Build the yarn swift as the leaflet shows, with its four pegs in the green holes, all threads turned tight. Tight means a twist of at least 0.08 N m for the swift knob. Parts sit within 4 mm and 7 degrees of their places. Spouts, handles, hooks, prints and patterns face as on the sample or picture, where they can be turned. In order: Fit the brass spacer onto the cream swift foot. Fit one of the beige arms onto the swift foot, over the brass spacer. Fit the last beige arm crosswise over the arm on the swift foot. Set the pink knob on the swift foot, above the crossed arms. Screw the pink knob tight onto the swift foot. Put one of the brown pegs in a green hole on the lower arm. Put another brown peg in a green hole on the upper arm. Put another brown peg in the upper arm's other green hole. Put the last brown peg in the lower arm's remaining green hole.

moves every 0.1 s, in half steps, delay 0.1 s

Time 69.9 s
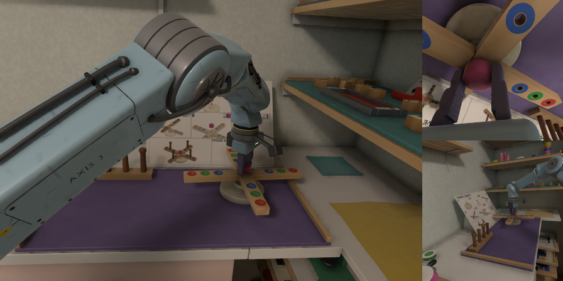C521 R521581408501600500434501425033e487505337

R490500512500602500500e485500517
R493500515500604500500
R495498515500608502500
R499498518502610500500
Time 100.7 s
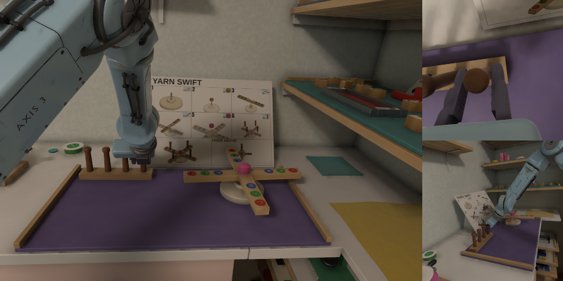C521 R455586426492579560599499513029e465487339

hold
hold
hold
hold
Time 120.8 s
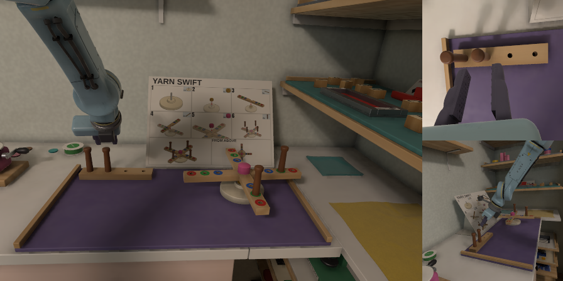C521 R433571420488580558598499521029e436471333

R495518505
hold
hold
hold
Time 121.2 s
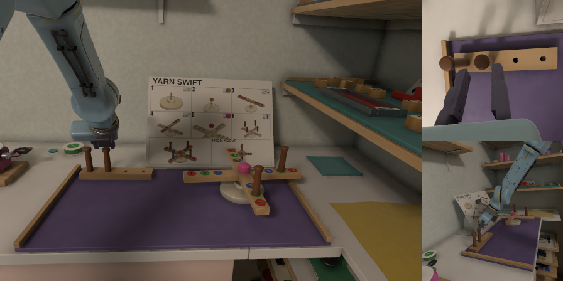C521 R432573421488580559598499521029e439473334

R501514504
R499530506
R501536504e601542513
R499538506
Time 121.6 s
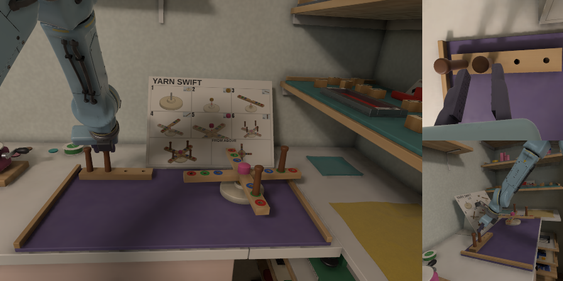C521 R432578421488580558598499521029e452478337

R496546509
R491542515
R490528512
R491512506
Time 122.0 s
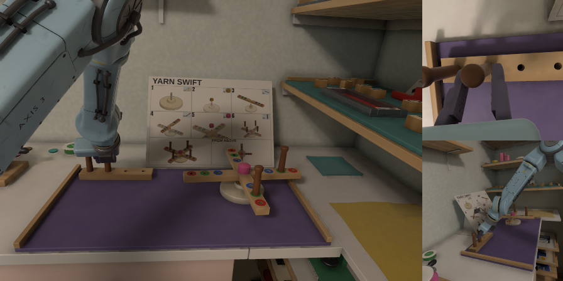C521 R431586424488580559598499522029e462488342

R497504504
hold
R500500500500500502477
hold
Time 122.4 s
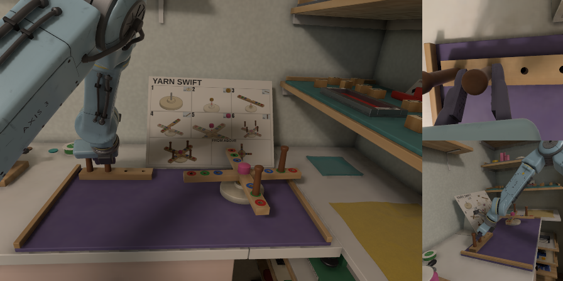C521 R430587424487580559598500522029e462488343

hold
hold
hold
hold
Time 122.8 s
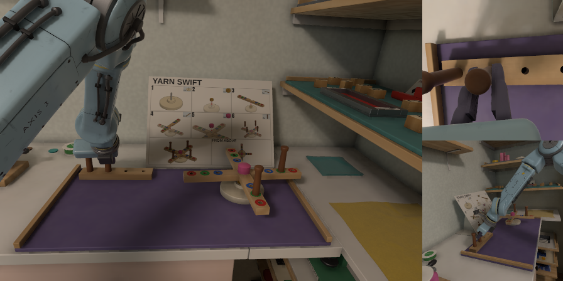C521 R430587424487580559598500522015e462488343

hold
hold
R500484500
R502466500
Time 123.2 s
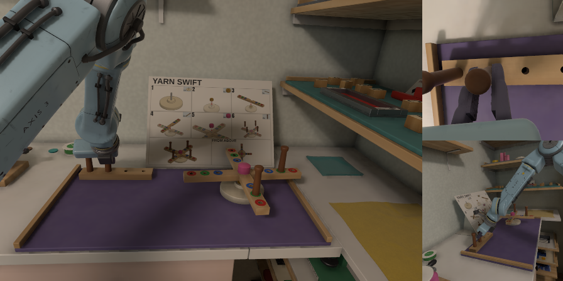C521 R430587424486580559598501522015e462488343

R512460500
R524468502500502498500
R531474508502504498500e424466494
R535478509502506498500e429476499
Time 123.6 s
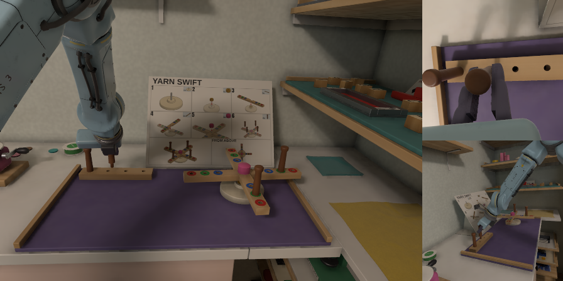C521 R435579425488580559598500520015e447478339

R539482507500506500500e451486499
R542484506498508500500e470492498
R548486505498510500500e480494500
R570482509498514498500e481498505
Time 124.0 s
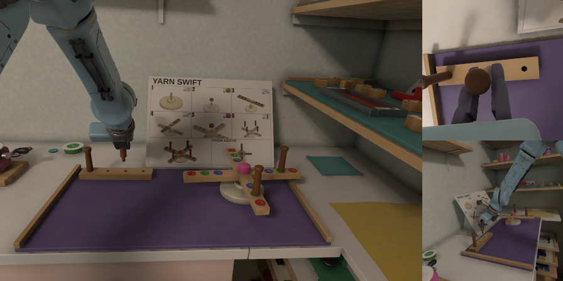C521 R444575426492580559599500514015e439476339

R593478513498518498500e486504510
R601478515498520500500e493510513
R603480515500522500500e499514518
R603484515500522498500e504518521
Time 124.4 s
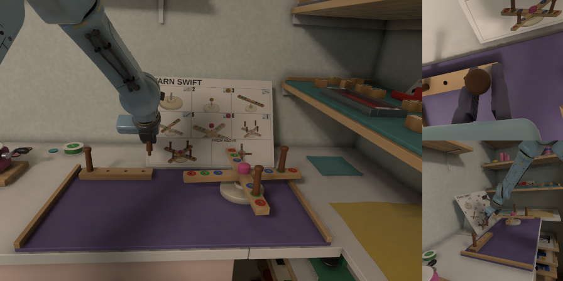C521 R465571429501581559600500499015e437478342

R603484515498522498500e510522524
R605486514498522500500e513526527
R607486514498522500500
R605490516498522500500
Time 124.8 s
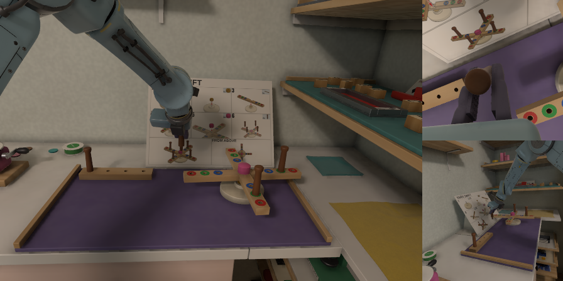C521 R488567433511581557599499483015e440483348

R605492516498522498500
R603496513500522498500
R601500513500520500500
R589506513498514500500
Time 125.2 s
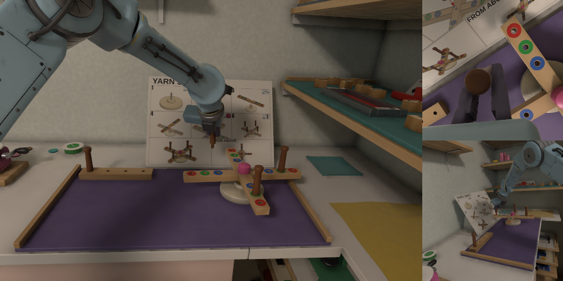C521 R511566436520582554594498467015e446494355

R571512511498508498500
R542518506500504498500
R520522502502502500500
R504514501
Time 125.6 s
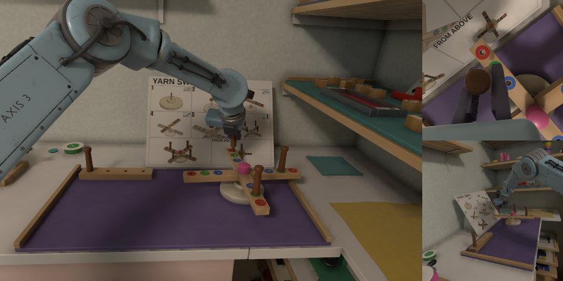C521 R521570438523582552593498463015e452501358

hold
hold
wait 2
R504500501498500498500
R506502499497500495500
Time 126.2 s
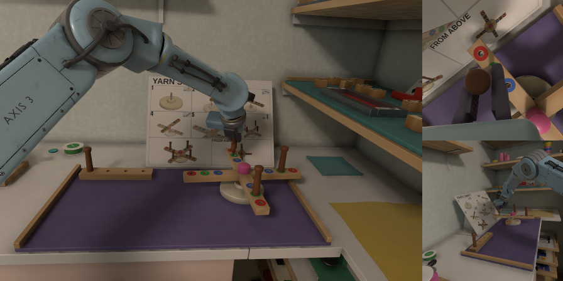C521 R521571437523582553593498463015e453501358

R504508499
R500510498
R500512500
R500512500
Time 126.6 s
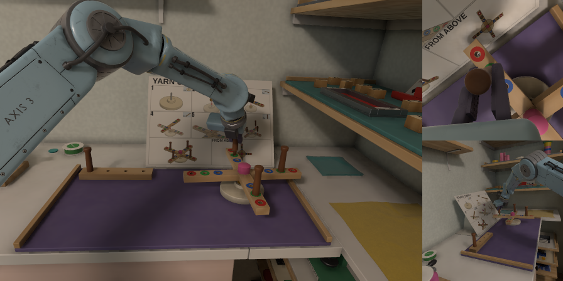C521 R522572437524582551593496463015e453502359

R500512500
R500512500
R500512500
R502514500
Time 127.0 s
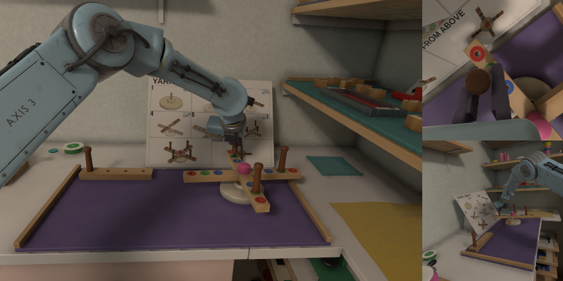C521 R522574437524582552593496463015e453503360

R500516500
R500518500
R500518502
R500520502
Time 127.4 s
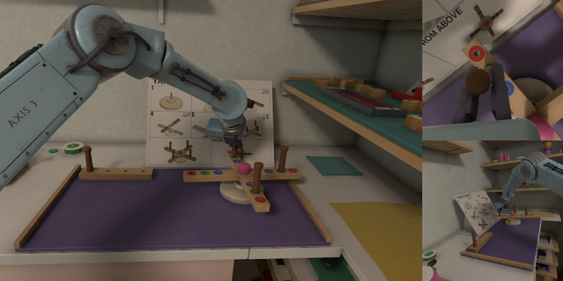C521 R522576437525582552593496463015e454504360

R500520502
R500520502
R500518502
R500520502
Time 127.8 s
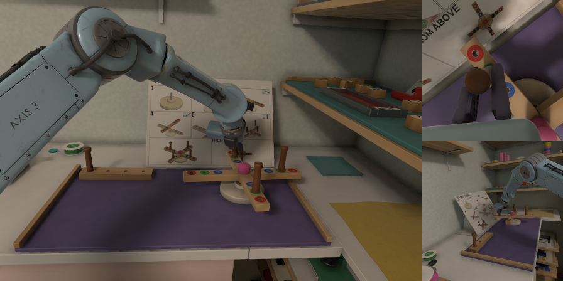C521 R522578437525582552593496463015e454504360

R500502502500500500500
hold
hold
hold
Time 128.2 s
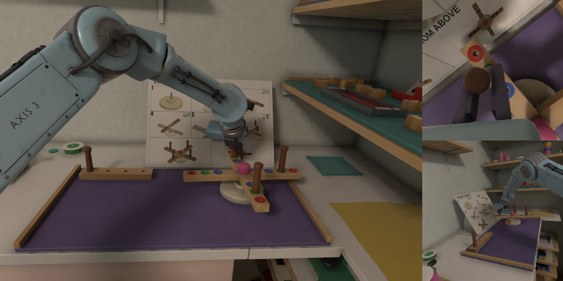C521 R522577437525582552593496463015e454504360

hold
hold
R500500500
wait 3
R500502500500500500514
hold
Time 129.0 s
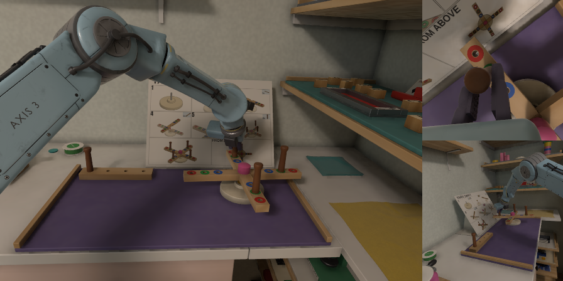C521 R522577437525582552593496463017e454504360

hold
hold
R500498500
R499490494498500500500
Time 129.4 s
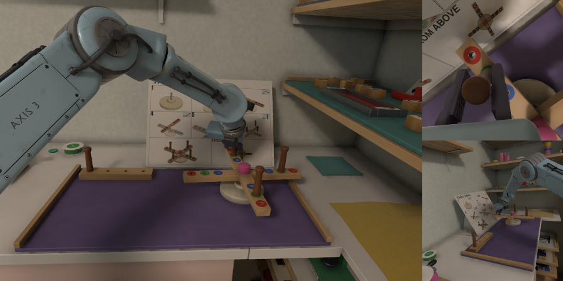C521 R522577437525582552593496463029e454504360

R499480484
R494472478
R484468477
R459470478500496502500
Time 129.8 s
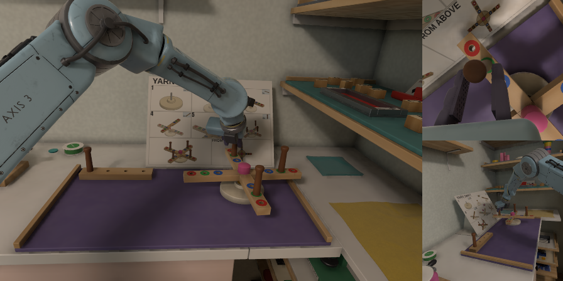C521 R521572433525582552593495463029e451498357

R433476477500492502500
R412482481500488500500
R399486483500484500500
R393488482502480502500
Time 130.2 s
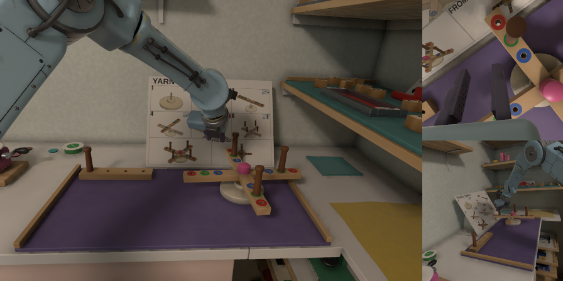C521 R502568429519582554596496472029e443486350

R395492482502480502500
R391494484500480502500
R393496486500480502500
R392496488500480502500
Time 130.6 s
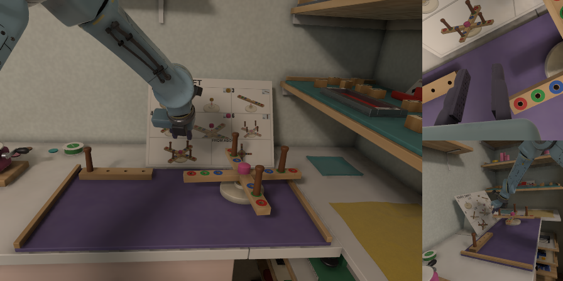C521 R479566425510582557599497487029e436477341

R393498486500480502500
R390500488500480502500
R392500488502480502500
R392502488502480502500e486482477
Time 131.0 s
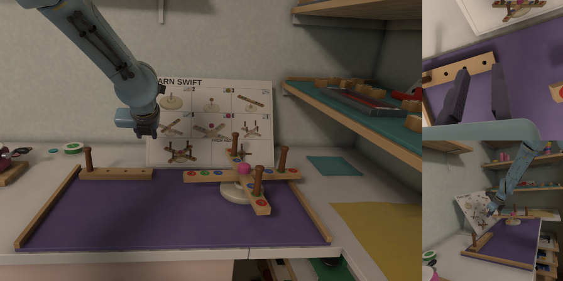C521 R458566423501582558600498500029e431473336

R392504488500480500500e485486481
R390508490500480500500e482492486
R392510492500480502500
R406514492500484502500
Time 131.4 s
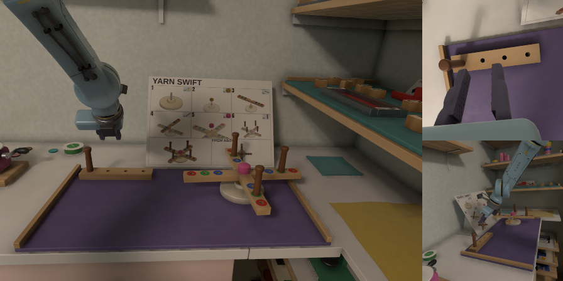C521 R434567420492581558599499515029e427469332

R423520496500490502500
R451526501
R477526504
R495518503
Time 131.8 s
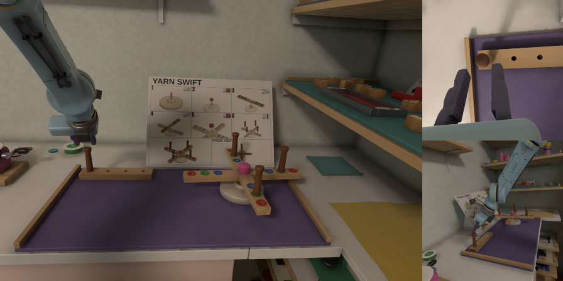C521 R420572419488581557598499521029e426471334

hold
hold
hold
R499514504
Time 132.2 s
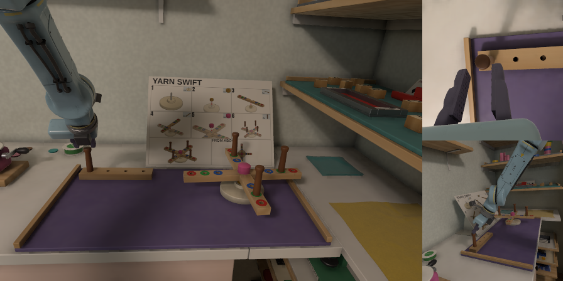C521 R420573420488581557598500521029e427471335

R499530504
R501536504e585530524
R501538506e589538527
R494546509500500500500e577548535
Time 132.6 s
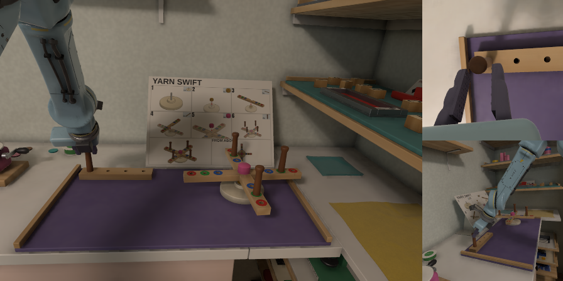C521 R420580421488581557598500522029e443477340

R493544513e551544534
R489530514e521532526
R490514508e505516515
Re501506504
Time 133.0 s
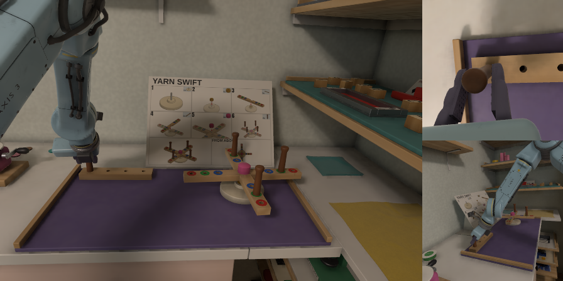C521 R418587423488582557598499522029e449485346

R500500500
R500500500500500500477
R500500500
hold
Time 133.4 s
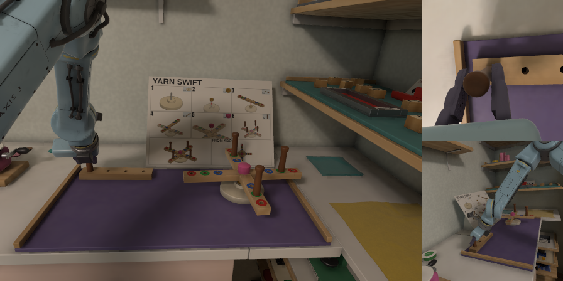C521 R418587423488581557598499522020e449485346

hold
hold
hold
hold
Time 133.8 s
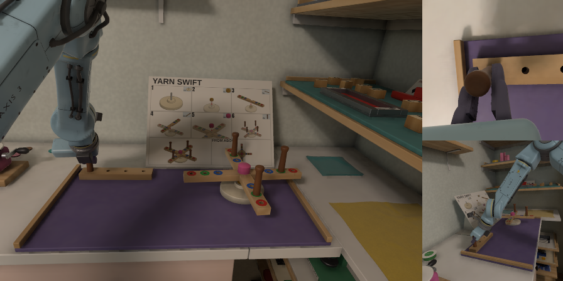C521 R418587423488581557598500522015e449485346

hold
R502482500
R504464499
R517458497
R534462494500504498500e436458470
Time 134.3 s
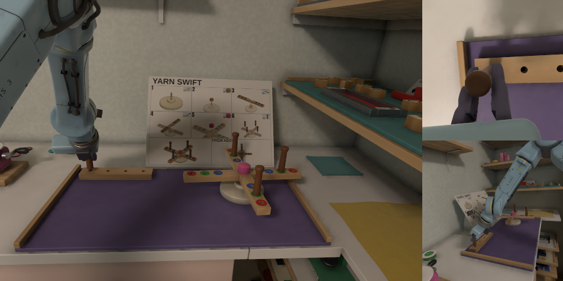C521 R418582423488582557598500522015e443479342

R549466491500508500500e432462473
R557470488502512500500e448472476
R570474487500516498500
R587476484500520498500
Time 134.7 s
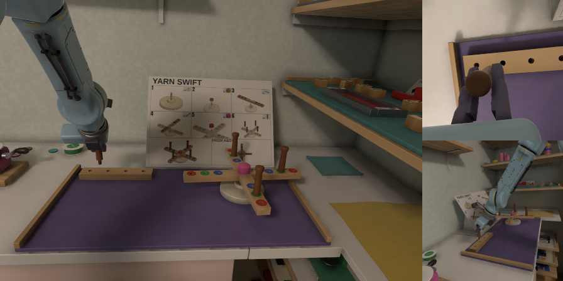C521 R430575421492581558599500514015e431472336

R597476482500522498500
R608478480500522498500
R606480479500522498500
R608482480500524498500
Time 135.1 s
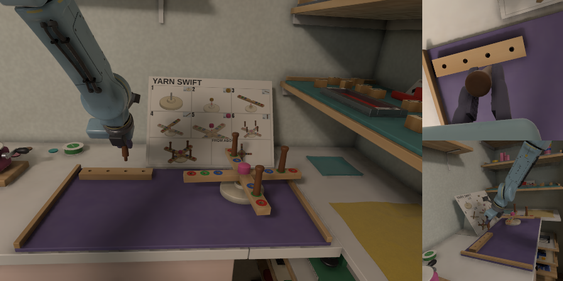C521 R451570417502581558600498499015e433470332

R608484480500524498500
R606486479500524498500
R608488478500524498500
R610492478501524496500
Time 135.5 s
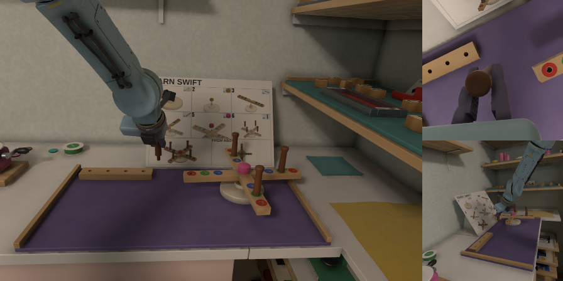C521 R474567412514581557598497480015e436470332

R604498479501522496500
R591504481500518498500
R576510484500512500500
R547520490500506500500
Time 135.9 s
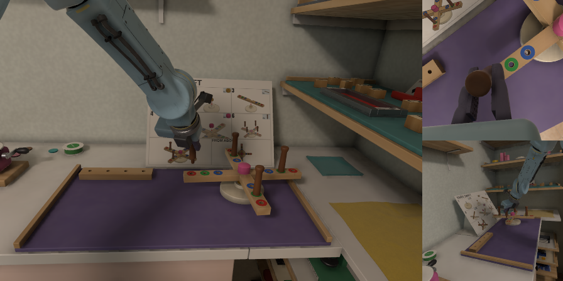C521 R496567408524580555594496466015e442473334

R521524498
R504514499
hold
hold
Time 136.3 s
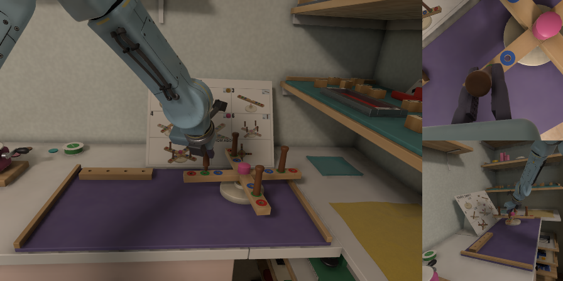C521 R500570407524580554593496464015e446475335

hold
R500502500
R498504500500500498500
R496508499499500496500e509500494
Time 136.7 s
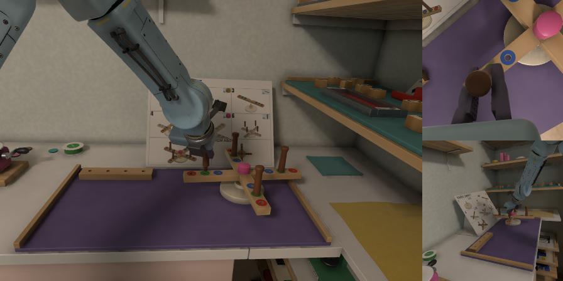C521 R500571407525580554593495465015e446475335

R496510499
R498510498
R500512500
R500512500
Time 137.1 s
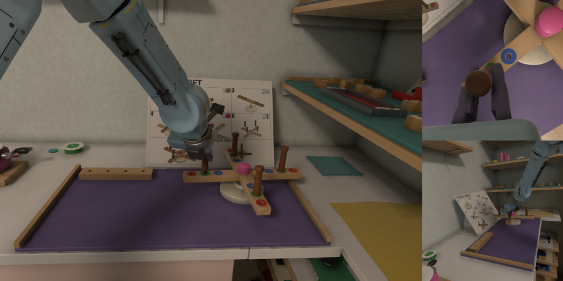C521 R499573407526580554593494464015e449475334

R502512500
R502512500
R502512500
R502514500
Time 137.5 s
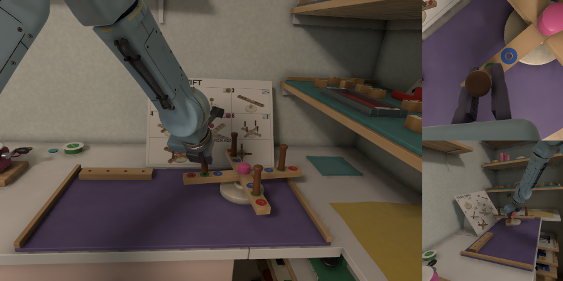C521 R499575407526580554593494465015e451476333

R502516500
R502518500
R502518500e500508512
R502518502
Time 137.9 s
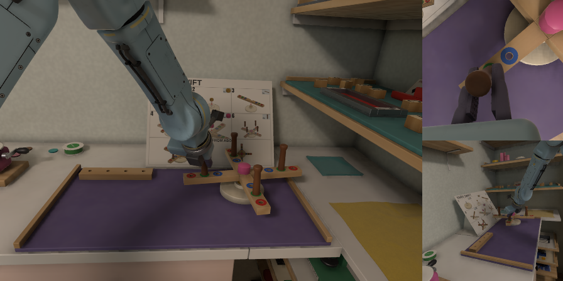C521 R499577407526580554593494465015e453477334

R502520502
R502500500500500500500
hold
hold
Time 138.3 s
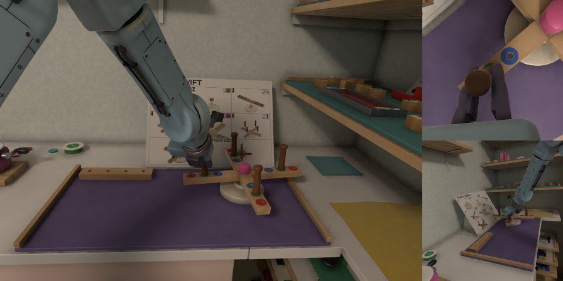C521 R499577407525580555593494465015e453477334

hold
hold
hold
R502504500498500500514
hold
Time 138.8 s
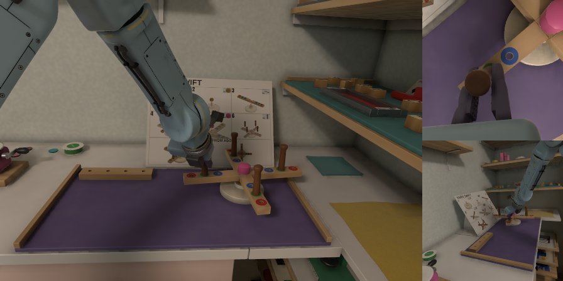C521 R499577407526580554593494465015e453477334

hold
hold
hold
R499490494
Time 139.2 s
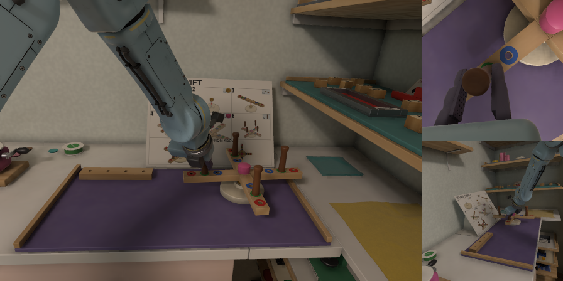C521 R500578407526580554593494465029e453477334

R499478484
R495464473
R490456468
R481442458
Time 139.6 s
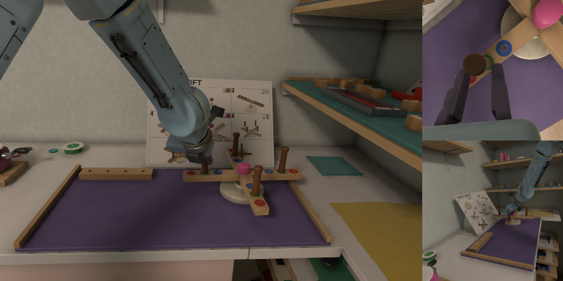C521 R499571402526580554593494465029e448472329

R478428445
R475420436
R478422435
R482436446
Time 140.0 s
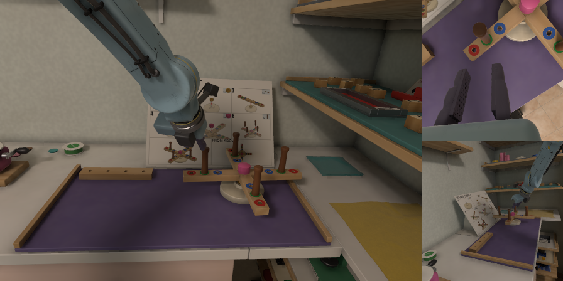C521 R494556391526580554593494465029e439464319

R485454459
R492476476
hold
R500500498
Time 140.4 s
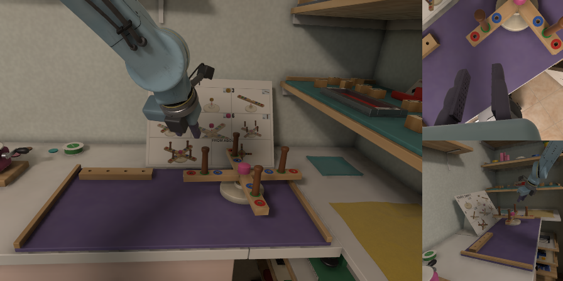C521 R492547383526580554593494465029e432459308

hold
hold
hold
hold
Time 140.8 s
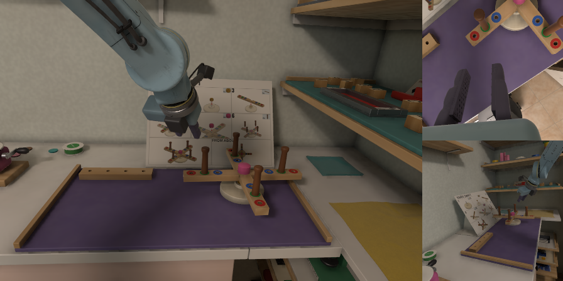C521 R492548383526580554593494465029e432459308

hold
hold
hold
hold
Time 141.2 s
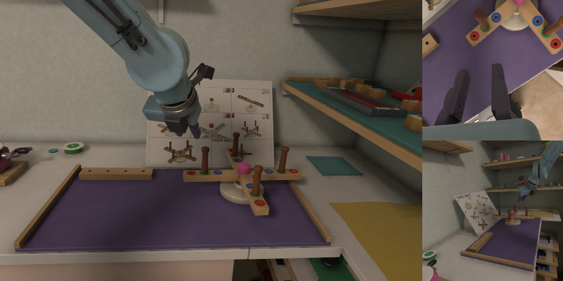C521 R492548383526580554593494465029e432459308

hold
hold
hold
hold
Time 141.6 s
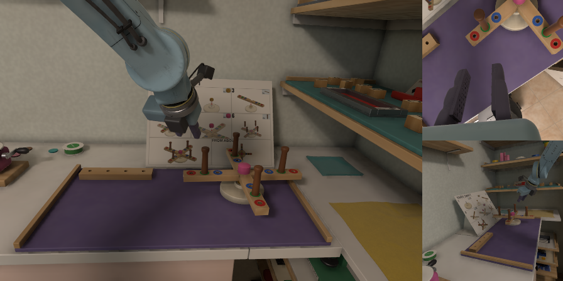C521 R492548383526580554593494465029e432459308

done
